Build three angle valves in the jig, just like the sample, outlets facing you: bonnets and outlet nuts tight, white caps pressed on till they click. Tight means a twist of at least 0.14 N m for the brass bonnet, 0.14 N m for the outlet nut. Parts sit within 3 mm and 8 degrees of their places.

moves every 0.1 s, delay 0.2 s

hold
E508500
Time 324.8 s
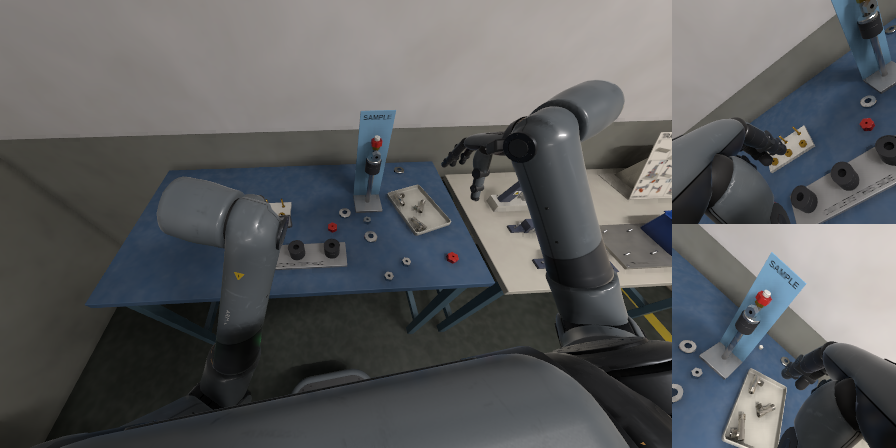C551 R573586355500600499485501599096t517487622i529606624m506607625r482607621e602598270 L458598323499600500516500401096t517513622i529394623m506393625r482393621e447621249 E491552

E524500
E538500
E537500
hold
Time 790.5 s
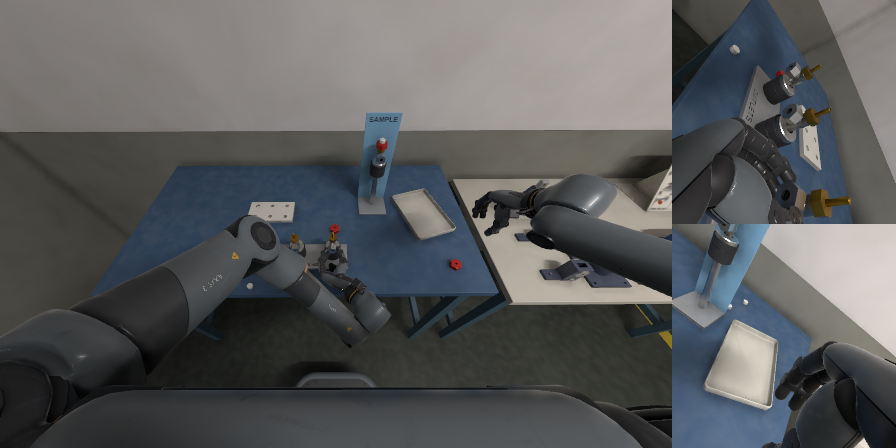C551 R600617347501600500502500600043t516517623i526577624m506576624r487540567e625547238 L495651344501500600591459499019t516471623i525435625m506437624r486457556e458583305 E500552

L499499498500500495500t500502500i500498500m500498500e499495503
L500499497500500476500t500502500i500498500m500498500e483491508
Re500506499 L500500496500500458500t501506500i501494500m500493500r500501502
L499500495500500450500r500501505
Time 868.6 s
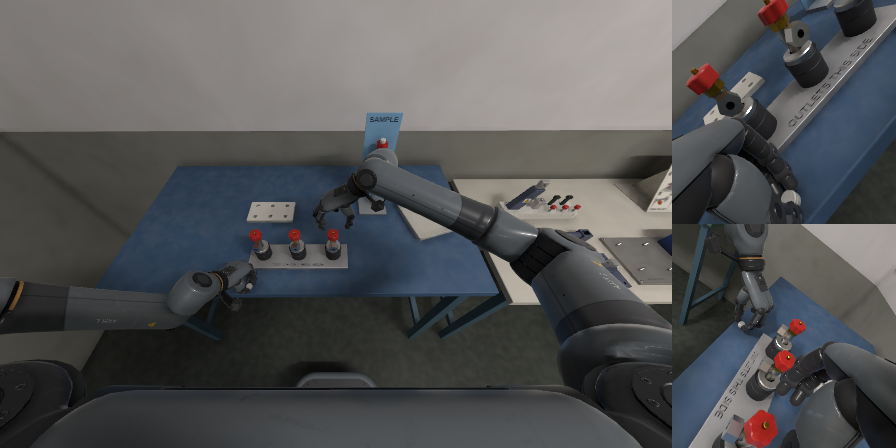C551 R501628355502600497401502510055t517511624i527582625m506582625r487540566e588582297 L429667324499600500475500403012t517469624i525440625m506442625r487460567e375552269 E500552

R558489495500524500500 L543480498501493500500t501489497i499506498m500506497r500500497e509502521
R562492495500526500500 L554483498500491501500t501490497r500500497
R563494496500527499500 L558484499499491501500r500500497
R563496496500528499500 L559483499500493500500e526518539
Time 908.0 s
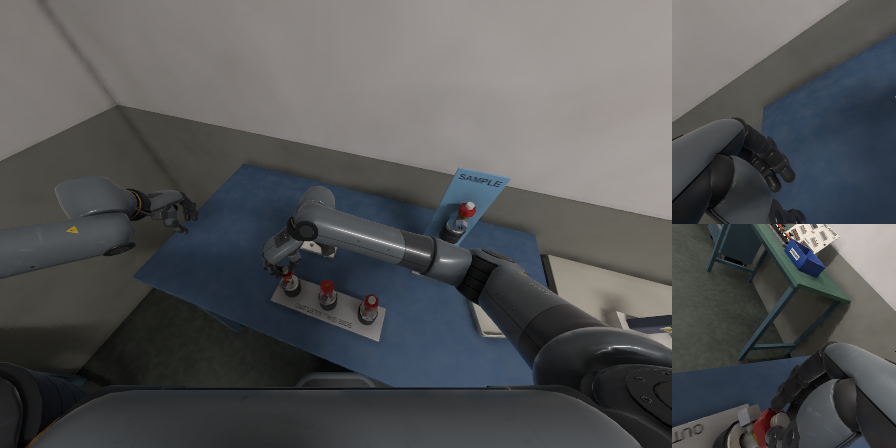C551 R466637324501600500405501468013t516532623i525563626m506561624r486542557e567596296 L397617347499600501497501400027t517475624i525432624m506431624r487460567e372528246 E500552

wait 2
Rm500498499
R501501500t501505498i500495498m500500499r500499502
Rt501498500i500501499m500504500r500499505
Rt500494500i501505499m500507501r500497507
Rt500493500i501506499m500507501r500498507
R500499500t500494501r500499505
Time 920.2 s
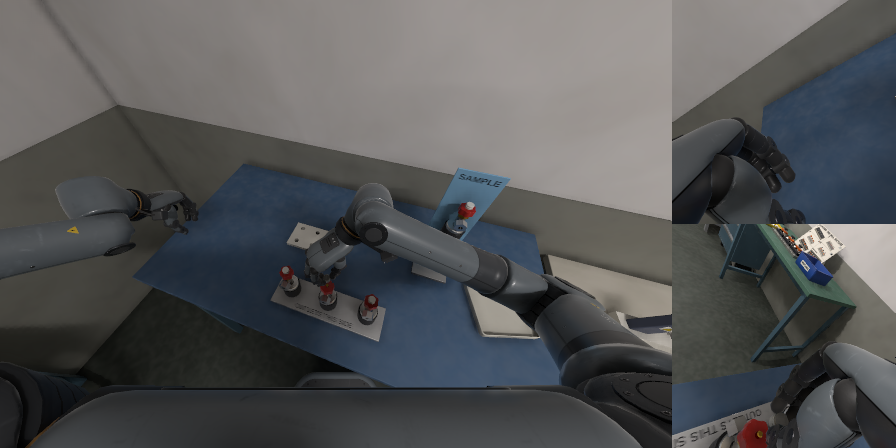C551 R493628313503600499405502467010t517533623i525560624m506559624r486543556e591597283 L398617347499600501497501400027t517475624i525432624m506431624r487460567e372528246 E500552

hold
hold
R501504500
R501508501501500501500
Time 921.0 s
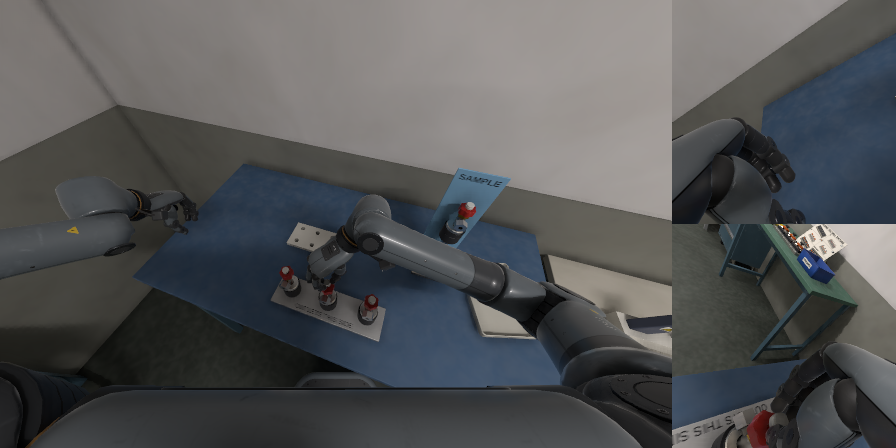C551 R494634313502600499406501467010t517533623i525560624m506559624r486543556e591598280 L397617347499600501497501400027t517475624i525432624m506431624r487460567e372528246 E500552

R500505500t500509497
hold
hold
Rt500504499i500498499m500498499
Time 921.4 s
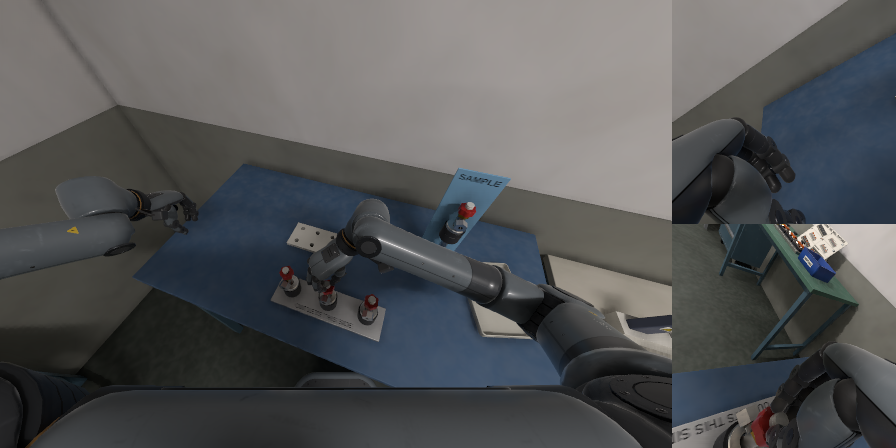C551 R494637313502600499406501467010t516533623i525560624m506559624r486543556e591599279 L397617347499600501497501400027t517475624i525432624m506431624r487460567e372528246 E500552

R500500500t501500500i500499500m500499500
Rt500499500i500501500m500501500
Rt500499500i500502500m500502500
Rt500498500i500503500m500503500
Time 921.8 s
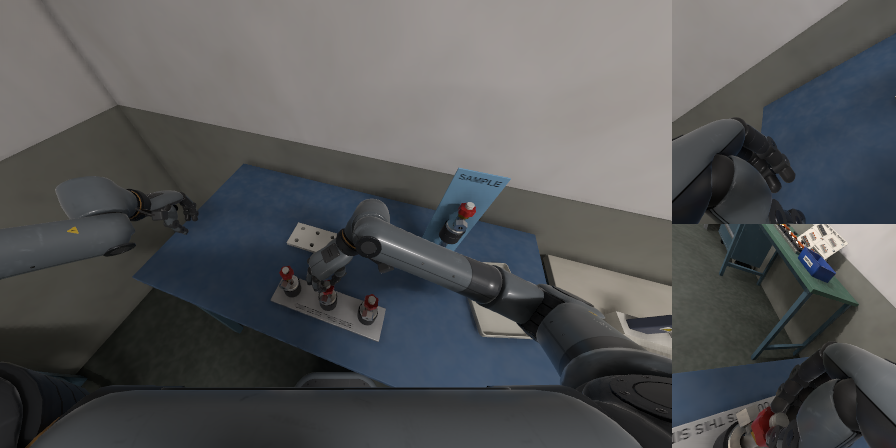C551 R494637313502600499406501467012t516532623i525561624m506560625r486543556e591599279 L397617347499600501497501400027t517475624i525432624m506431624r487460567e372528246 E500552

Rt500497500i500503500m500503500
Rt500497500i500503500m500503500
Rm500504500r500498504
Rt500498500i500502500r500499505
Rr500499505
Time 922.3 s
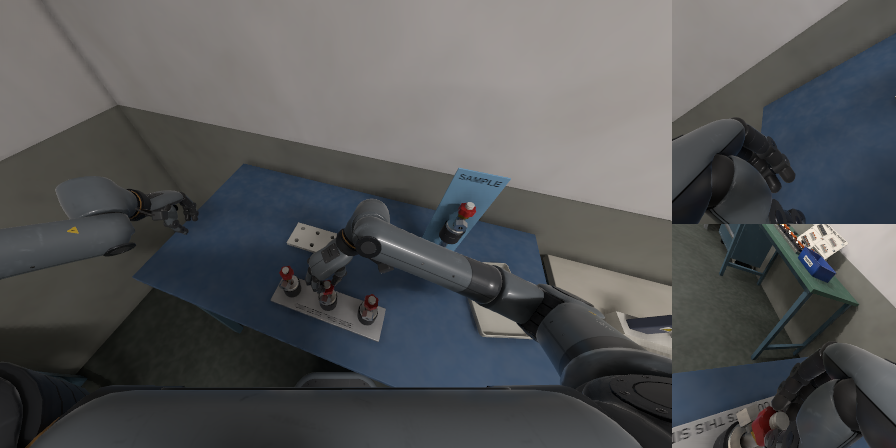C551 R494637313502600499406502467018t516529623i525564624m506563624r486543556e591599279 L398617347499600501497501400027t517475624i525432624m506431624r487460567e372528246 E500552

Rr500499506
Rr500499505
R500497500r500499504
R500492500r500500502
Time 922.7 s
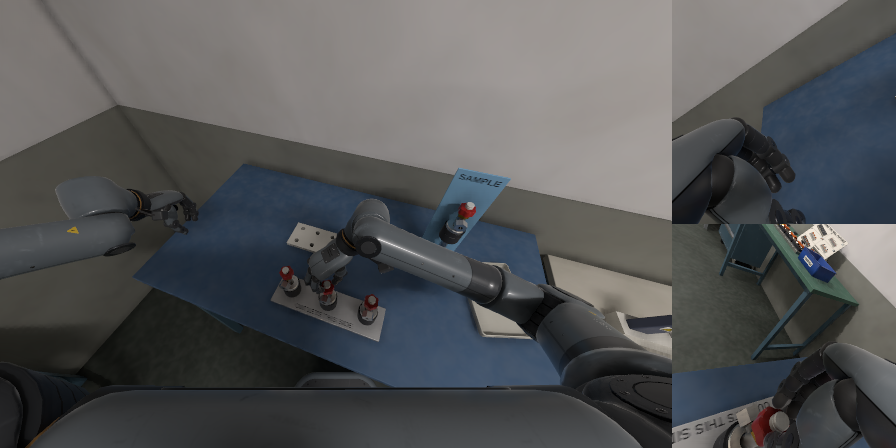C551 R494637313502600499406501467022t516527623i525566624m506566625r487541562e591599279 L398617347499600501497501400027t517475624i525432624m506431624r487460567e372528246 E500552

R497490499
R492492497
R489495497
R488499497
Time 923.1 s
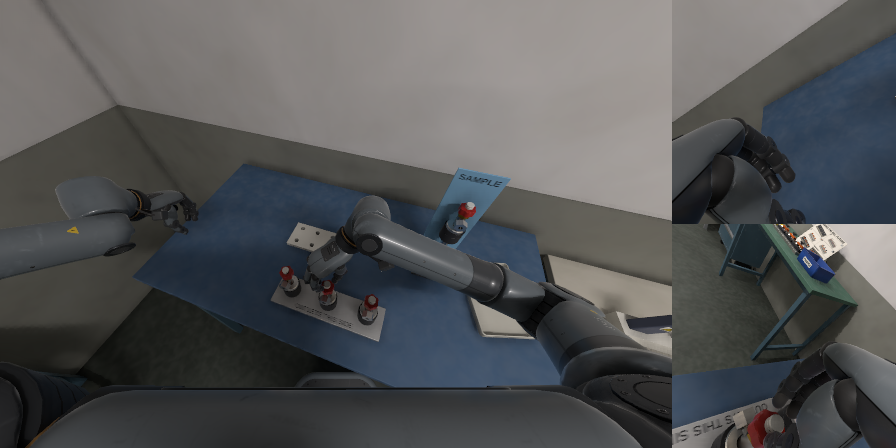C551 R493634313502600499405501467023t516527623i525566624m506567625r487540566e590598280 L397617347499600501497501400027t517475624i525432624m506431624r487460567e372528246 E500552

R490500497
R495500499
hold
hold
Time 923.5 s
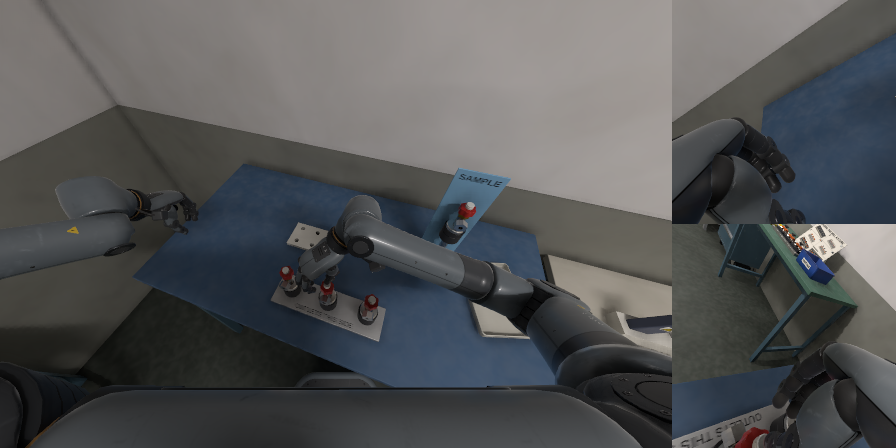C551 R488633311502600499406502467023t516527623i525566624m506567625r487540566e587599282 L398618347499600501497501400027t517475624i525432624m506431624r487460567e373528246 E500552

R501502499
R501504500
R500504500
R500504500
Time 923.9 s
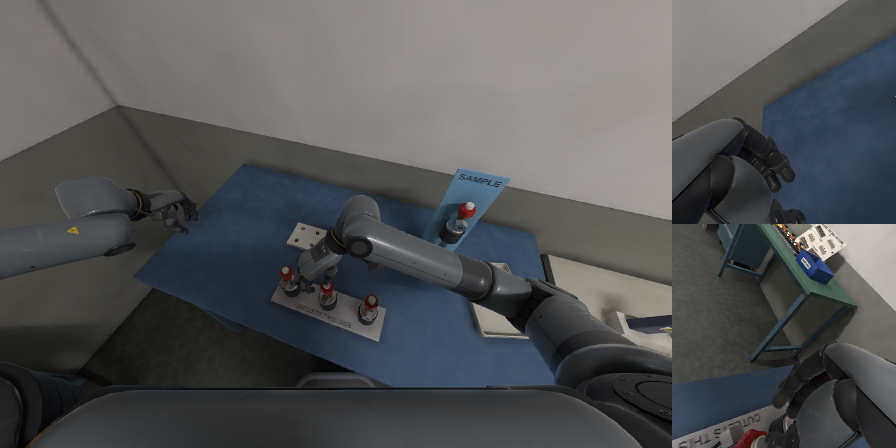C551 R488633311502600500406502467023t516527623i525566624m506567625r487540566e587599282 L397617347499600501497501400027t517475624i525432624m506431624r487460567e372528246 E500552

Rt501500500
hold
hold
Rt500499501
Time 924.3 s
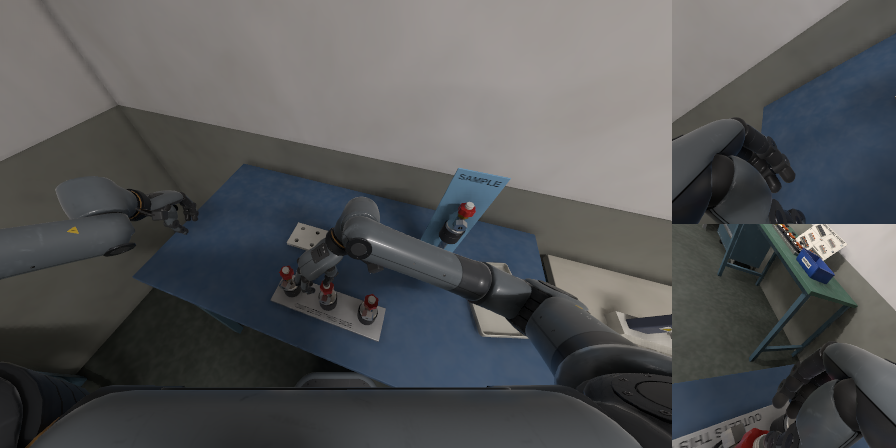C551 R488634312502600500406502467022t517528623i525566624m506567625r487540566e587599283 L397617347499600501497501400027t517475624i525432624m506431624r487460567e372528247 E500552

hold
R500505500
R500507500t499498501
R501508500
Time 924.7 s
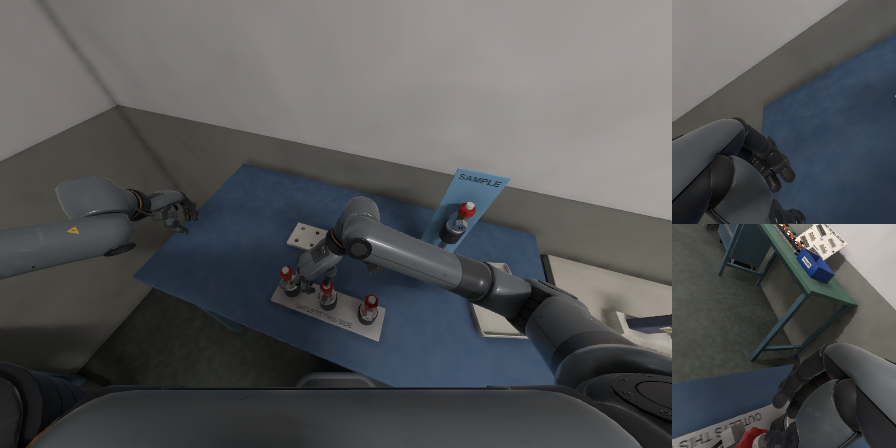C551 R488634312502600500406502467022t517528623i525566624m506567625r487540566e587599283 L397617347499600501497501400027t517475624i525432624m506431624r487460567e372528246 E500552

R501509500
R501510500
R501511501
R501512501
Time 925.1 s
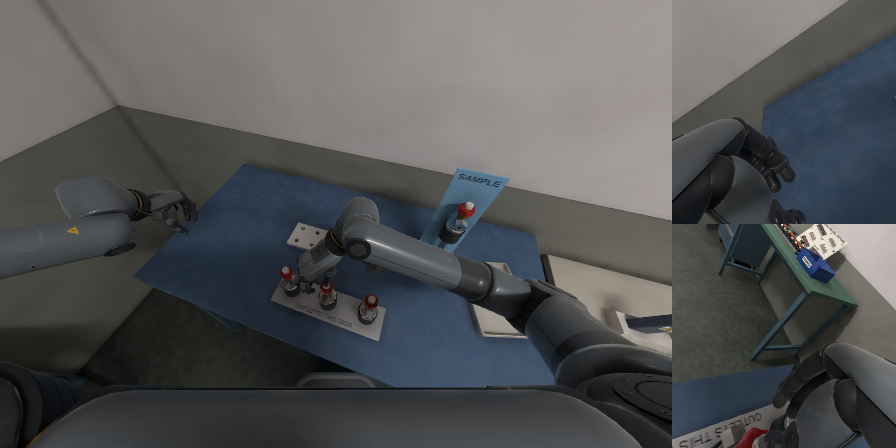C551 R488634312502600500406502467022t517528624i525566624m506567625r487540566e587600283 L397617347499600501497501400027t517475624i525432624m506431624r487460567e372528247 E500552

R501513501
Rt500497500
hold
R502509501
